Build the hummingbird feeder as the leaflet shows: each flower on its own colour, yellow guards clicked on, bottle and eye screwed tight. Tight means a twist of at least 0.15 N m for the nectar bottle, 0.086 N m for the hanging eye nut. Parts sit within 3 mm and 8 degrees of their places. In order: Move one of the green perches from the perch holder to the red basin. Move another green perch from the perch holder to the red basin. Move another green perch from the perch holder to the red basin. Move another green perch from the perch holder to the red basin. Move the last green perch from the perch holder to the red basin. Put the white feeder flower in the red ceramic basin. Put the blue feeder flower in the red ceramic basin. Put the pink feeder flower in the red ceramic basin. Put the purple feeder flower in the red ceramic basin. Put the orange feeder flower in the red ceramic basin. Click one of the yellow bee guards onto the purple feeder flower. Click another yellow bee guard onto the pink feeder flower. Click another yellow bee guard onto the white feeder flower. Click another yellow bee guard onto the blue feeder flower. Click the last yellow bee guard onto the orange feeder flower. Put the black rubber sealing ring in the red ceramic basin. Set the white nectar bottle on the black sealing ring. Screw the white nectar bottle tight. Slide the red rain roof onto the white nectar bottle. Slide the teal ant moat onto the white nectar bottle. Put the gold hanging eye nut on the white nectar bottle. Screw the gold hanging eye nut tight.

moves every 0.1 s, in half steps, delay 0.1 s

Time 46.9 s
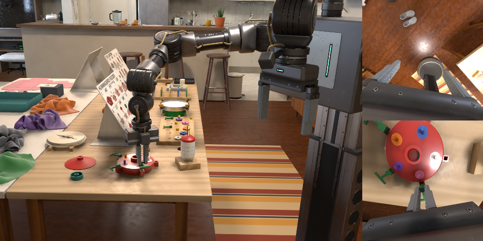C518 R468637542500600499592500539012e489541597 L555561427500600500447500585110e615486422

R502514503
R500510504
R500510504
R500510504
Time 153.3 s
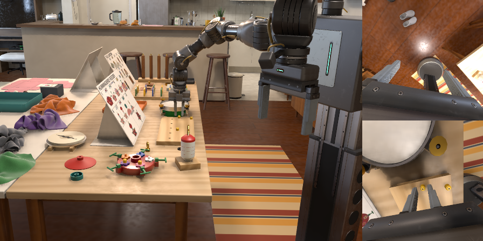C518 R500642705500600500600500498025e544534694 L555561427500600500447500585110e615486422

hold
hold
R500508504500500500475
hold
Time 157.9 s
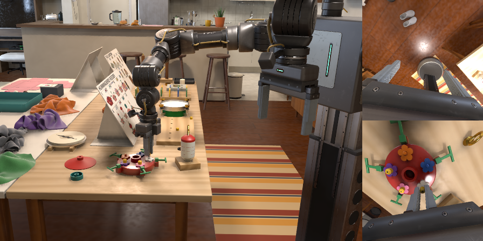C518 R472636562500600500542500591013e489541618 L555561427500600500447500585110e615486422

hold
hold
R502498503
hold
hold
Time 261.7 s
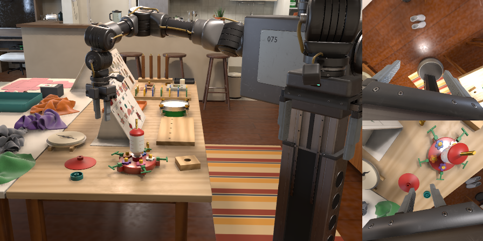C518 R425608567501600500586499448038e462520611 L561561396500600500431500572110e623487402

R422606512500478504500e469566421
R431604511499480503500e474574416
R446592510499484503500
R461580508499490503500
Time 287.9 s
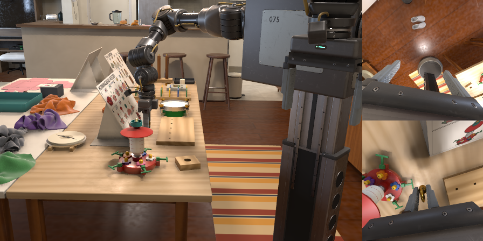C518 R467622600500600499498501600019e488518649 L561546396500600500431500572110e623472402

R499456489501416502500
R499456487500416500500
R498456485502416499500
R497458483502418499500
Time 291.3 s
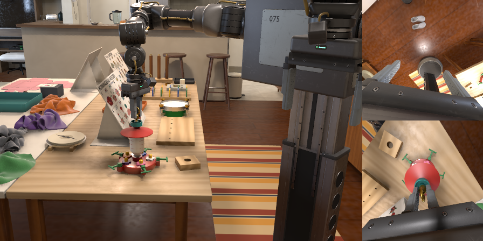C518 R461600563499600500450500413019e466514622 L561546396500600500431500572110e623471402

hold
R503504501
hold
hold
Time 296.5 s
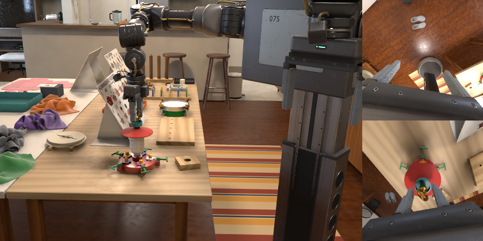C518 R462602563500600500508500600046e466515621 L561546396500600500431500572110e623472402

R503502501500374500500e494494485
R504502503500374500500
R501500502500372500500
R501500502500374500500
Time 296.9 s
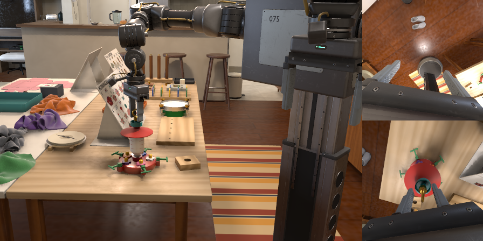C518 R461602563500600500427500569046e466514621 L561546396500600500431500572110e623472402

R504502503500374500500
R504502503500374500500e494496485
R501502502500374500500
R501500502500374500500
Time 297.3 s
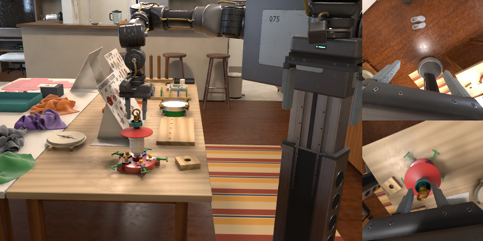C518 R461602563500600500401500488046e466514621 L561546396500600500431500572110e623472402

R503500501500372500500
R503500501500374500500e492494486
R501502502500372500500
R501502502500382500460
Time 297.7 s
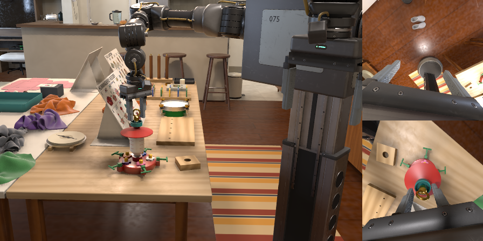C518 R461602563500600500448500414046e466514621 L561546396500600500431500572110e623471402

R504502503500424500460
R503500501500468500460
hold
R501500502500500500468
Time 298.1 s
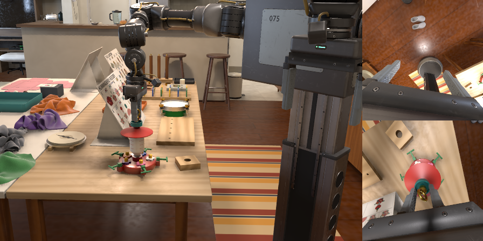C518 R462602563500600500480500402025e466514621 L561546396500600500431500572110e623471402

hold
hold
hold
R501502502498550501500
R501504502498600501500e493498488 Le483504503
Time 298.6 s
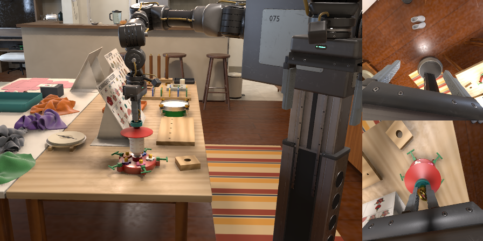C518 R462602563500600500478500403019e466514621 L561546396500600500431500572110e623471402

R501504502500626500500
R501504502500626500500
R501504502500626500500
R501504502500628500500
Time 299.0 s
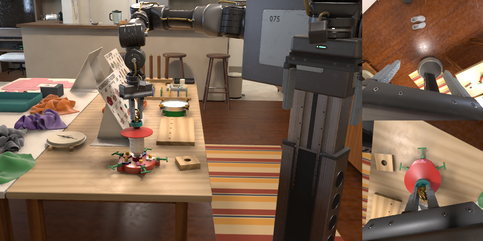C518 R462602563500600500407500464019e466514621 L561546396500600500431500572110e623471402

R501504502500628500500e493498488
R503504501500626500500
R503504501500626500500
R503504501500626500500
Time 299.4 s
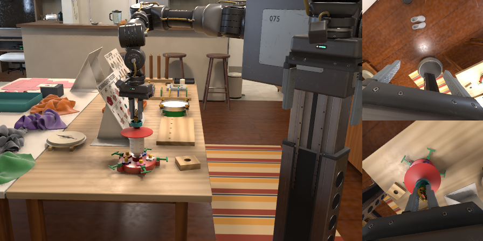C518 R461602563500600500413500550019e466515621 L561546396500600500431500572110e623471402

R503504501498628501500e493498488 Le485504502
R503504501500626500500
R503504501500626500500
R503504501500628500500
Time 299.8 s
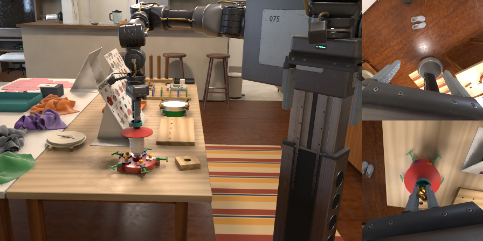C518 R461602563500600500485500599019e466515621 L561546396500600500431500572110e623471402

R503504501500626500500
R503504501500628500500e493498488
R503504501498626501500
R503504501500626500500
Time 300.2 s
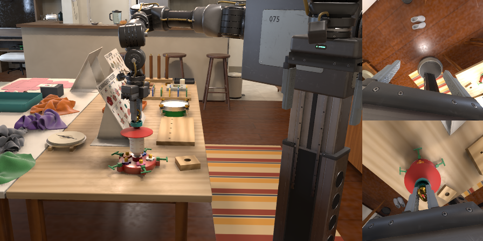C518 R461602563500600500559500581019e466515621 L561546396500600500431500572110e623472402

R503504501500626500500
R503504501498626501500e494498490
R503504501498626501500
R503504501499626498500
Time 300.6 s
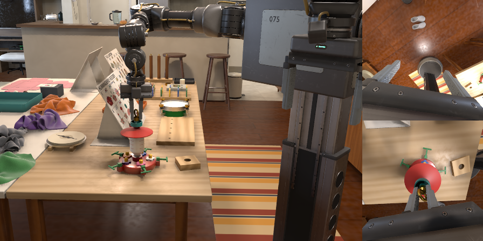C518 R462602563499600500600501494019e466515621 L561546396500600500431500572110e623471402

R503504501499626498500
R503504501500624500500
R503504501500626500500e495500487
R503504501498618501500
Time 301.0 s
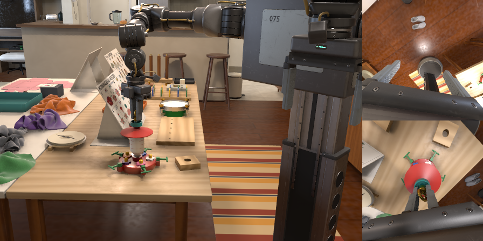C518 R462602563500600500558500419019e466516621 L561546396500600500431500572110e623471402

R503504501498578501500
R503504501500530500527
hold
hold
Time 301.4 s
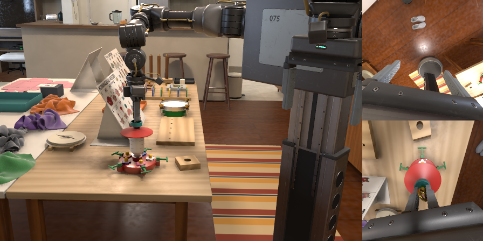C518 R462602563499600500527500404019e466516621 L561546396500600500431500572110e623471402

hold
hold
hold
hold
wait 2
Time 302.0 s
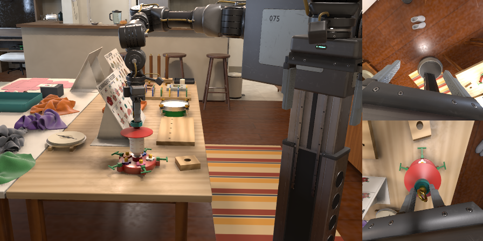C518 R462603563500600500527500404046e466516621 L561546396500600500431500572110e623471402

hold
R501500502500492500500
R501500502500452500500
R501500502500406500500e492492491
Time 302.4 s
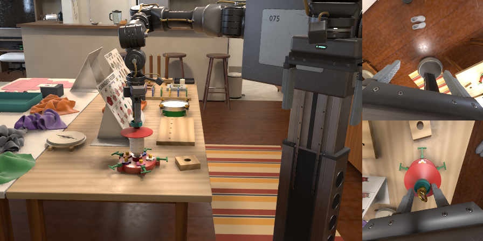C518 R462602563500600500532500405046e466516621 L561546396500600500431500572110e623471402

R503500501500380500500
R503498501500374500500
R503500501500372500500
R502502503500372500500
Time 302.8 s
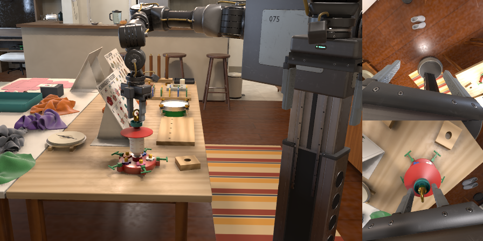C518 R462602563500600500592500460046e466515621 L561546396500600500431500572110e623471402

R502502503500374500500
R501502502500376500500e494494485
R501500502500374500500
R501500502501374502500
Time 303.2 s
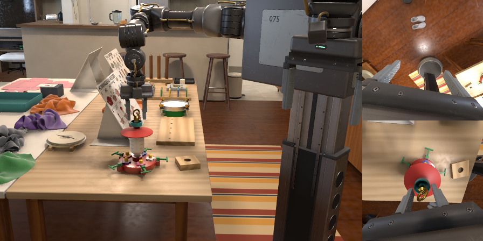C518 R462602563500600500589500545046e466515621 L561546396500600500431500572110e623472402

R503500501501372502500
R503502501500374500500
R503502501500374500500e491494489
R502502503500374500500
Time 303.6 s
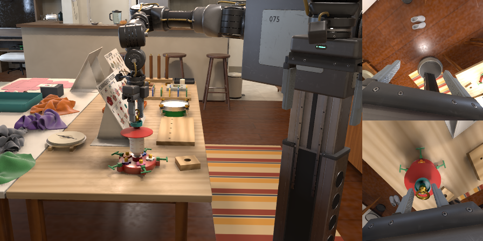C518 R462602563500600500520500598046e466515621 L561546396500600500431500572110e623471402

R501500502500374500500
R503500501500374500500
R503500501500372500500
R501502502500374500500e494494485
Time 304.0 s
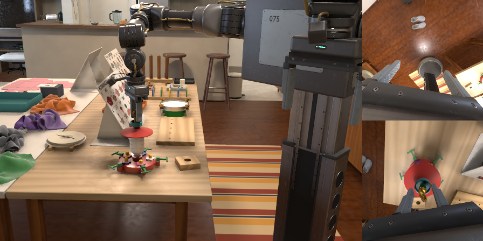C518 R462602563500600500445500584046e466515621 L561546396500600500431500572110e623471402

R501502502500374500500
R501500502500374500500
R504500503500376500500
R504502503500376500500
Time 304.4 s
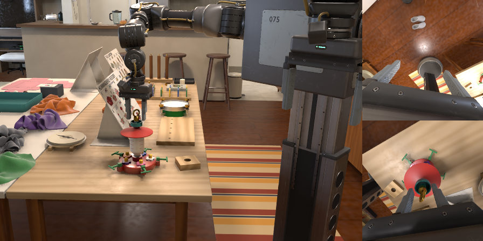C518 R461602563500600500400500499046e466515621 L561546396500600500431500572110e623472402

R503502501500372500500e492494486
R501500502500374500500
R501500502500374500500
R502502503500382500460
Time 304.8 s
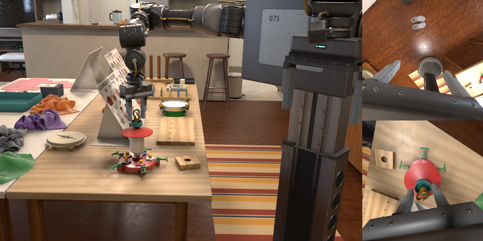C518 R461602563500600500438500422046e466514621 L561546396500600500431500572110e623471402

R503502501500424500460
R503500501500468500460
R503500501500494500460
R501500502500500500473
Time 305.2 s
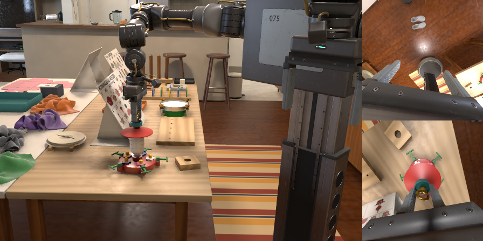C518 R462602563500600500479500402021e466514621 L561546396500600500431500572110e623471402

hold
hold
hold
R501502502500550500500
R501504502500600500500e494496485
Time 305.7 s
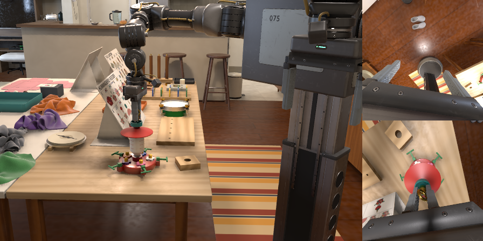C518 R462602563500600500477500403019e466514621 L561546396500600500431500572110e623471402

R501504502500626500500
R501504502500626500500
R501504502500624500500
R501504502500626500500
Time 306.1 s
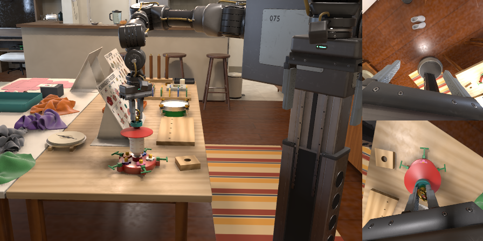C518 R462602563500600500411500454019e466515621 L561546396500600500431500572110e623471402

R501504502498628501500e493498488 Le483504503
R502504503498626501500
R504504503500624500500
R504504503500628500500
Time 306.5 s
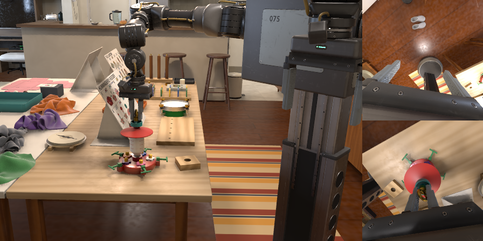C518 R461602563500600500409500541019e466515621 L561546396500600500431500572110e623471402

R503504501500626500500
R503504501500626500500e492498486
R503504501498626501500
R503504501498626501500
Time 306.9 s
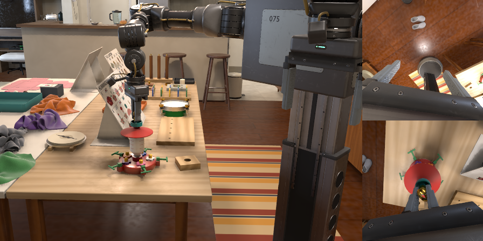C518 R461602563500600500474500597019e466515621 L561546396500600500431500572110e623471402

R503504501498626501500
R503504501498626501500e494500490
R503504501498624501500
R503504501498626501500
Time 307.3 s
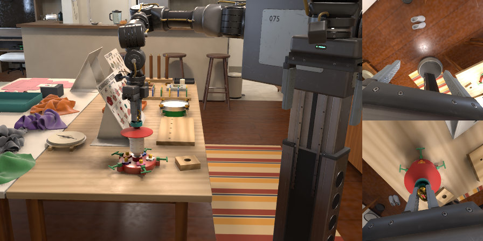C518 R461602563500600500559500581019e466515621 L561546396500600500431500572110e623471402

R503504501498628501500
R503504501498626501500e493498488 Le486504503
R503504501498626501500
R503504501498626501500
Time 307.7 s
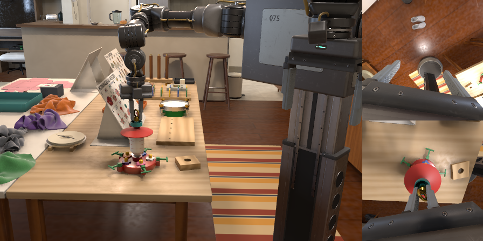C518 R462602563500600500600500505019e466515621 L561546396500600500431500572110e623471402

R503504501498628501500
R503504501498626501500
R503504501500628500500e493498488
R503504501500618500500
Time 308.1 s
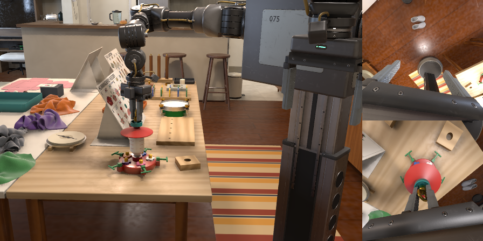C518 R462603563500600500566500425019e466516621 L561546396500600500431500572110e623471402

R503504501500576500500
R501504502500530500527
R501504502500506500500
hold
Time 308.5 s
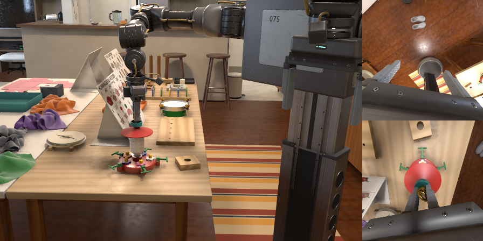C518 R462603563500600500527500404019e466516621 L561546396500600500431500572110e623471402

hold
hold
R503500501
R503500501500492500500
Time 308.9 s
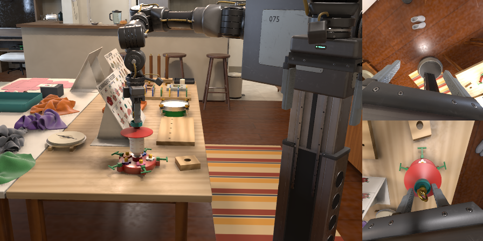C518 R461603563500600500527500404046e466516621 L561546396500600500431500572110e623471402

R503500501500450500500
R503500501500404500500
R501500502500378500500e491496489
R502500503500374500500
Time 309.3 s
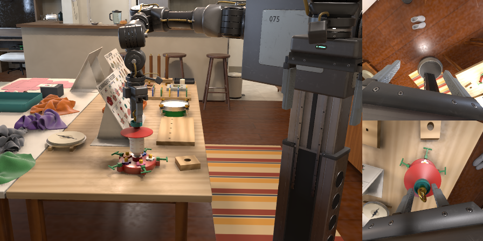C518 R462603563500600500565500424046e466516621 L561546396500600500431500572110e623471402

R501500502500374500500
R503502501500374500500
R503502501500372500500e492496486
R501500502500374500500
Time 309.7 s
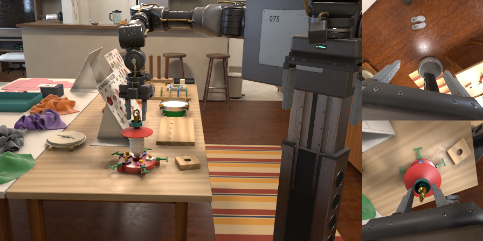C518 R462603563500600500600500503046e466516621 L561546396500600500431500572110e623471402

R501500502500372500500
R503502501500374500500
R504502503500374500500e491496489
R501500502498376501500
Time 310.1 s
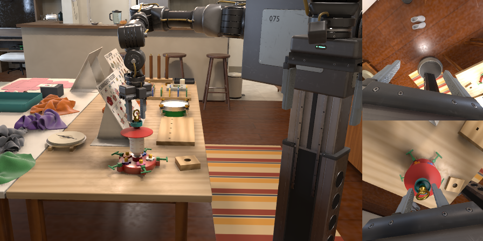C518 R462603563500600500560500580046e466515621 L561546396500600500431500572110e623471402

R501500502498374501500
R503502501500372500500
R503502501501374502500e491496484
R501500502500374500500
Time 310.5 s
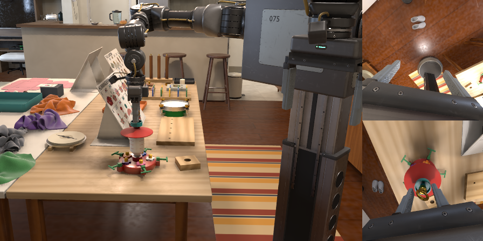C518 R462603563500600500476500597046e466515621 L561546396500600500431500572110e623471402

R501500502500374500500
R504500503500372500500
R504502503500374500500e491498489
R501502502500374500500
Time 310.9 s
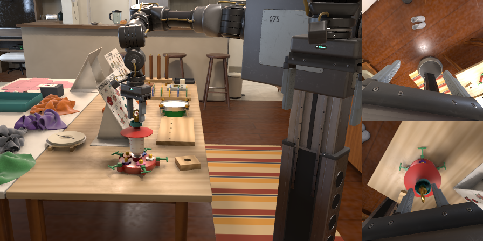C518 R462603563500600500415500552046e466515621 L561546396500600500431500572110e623471402

R501502502500374500500
R503502501500374500500e494496485
R503500501500374500500
R501500502500374500500
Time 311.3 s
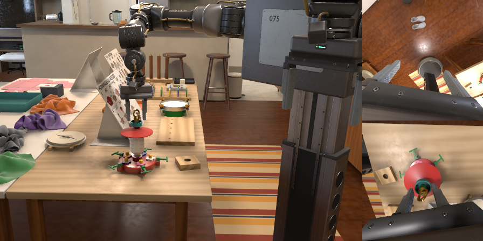C518 R462603563500600500410500455046e466514621 L561546396500600500431500572110e623471402

R502500503500376500500
R502502503500382500460e494496490
R503500501500424500460
R503500501500468500460
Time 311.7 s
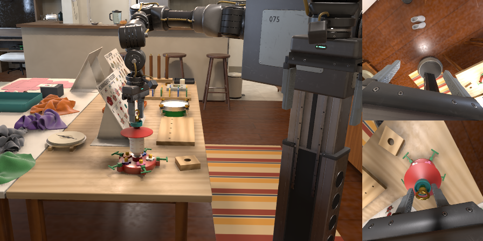C518 R462603563500600500473500404046e466514621 L561546396500600500431500572110e623471402

R503500501500496500460
R501502502500502500472
hold
R501502502500500500500
